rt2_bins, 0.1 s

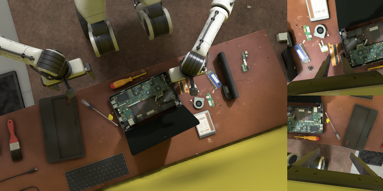R 348 -270 558, 0 0 -100, 0 -100 0, 128. L 448 128 434, 0 0 -100, -4 -100 0, 41. Camera 610 -95 1523, -14 5 -99, 32 95 0

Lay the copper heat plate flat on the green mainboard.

0 128 128 128 128 128 128 0 128 128 128 128 128 128 173
